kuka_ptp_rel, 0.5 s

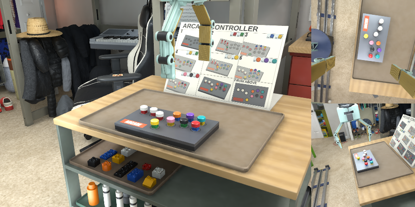R joints -6 34 117 0 29 -84, 699 65 217, 0 0 -100, 100 -1 0, 175. Torso joints 150. Camera 35 -286 418, 77 53 -36, 55 -83 -4

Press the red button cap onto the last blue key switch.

END
